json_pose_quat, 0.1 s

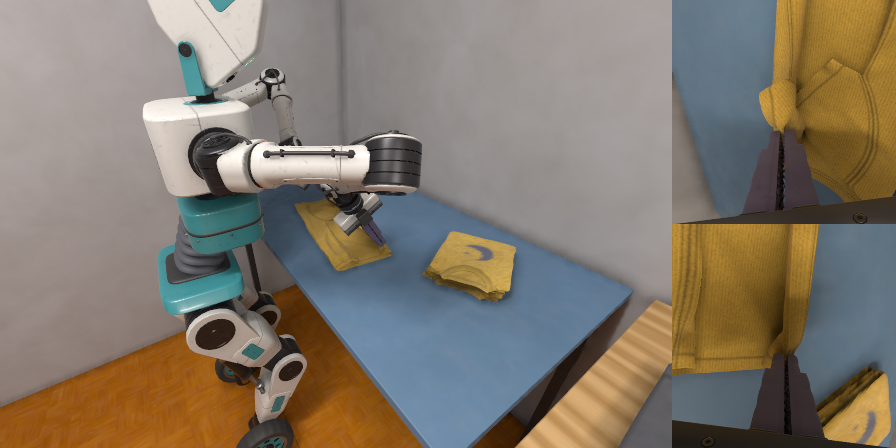R 441 -211 53, 54 -3 -84, 84 -5 54, 2. L 440 117 93, 58 21 -78, -78 -11 -61, 3. Base. Camera -30 -824 555, 41 77 -50, 87 -48 -4
{"right": {"position": [0.441, -0.211, 0.053], "rotation": [0.206, 0.698, 0.658, 0.195], "gripper": 0.002}, "left": {"position": [0.440, 0.117, 0.093], "rotation": [0.284, -0.726, 0.605, -0.164], "gripper": 0.003}, "base": [0.000, 0.000, 0.000]}

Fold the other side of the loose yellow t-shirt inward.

{"right": {"position": [0.434, -0.210, 0.048], "rotation": [0.218, 0.695, 0.653, 0.209], "gripper": 0.001}, "left": {"position": [0.427, 0.119, 0.078], "rotation": [0.294, -0.740, 0.577, -0.181], "gripper": 0.002}}
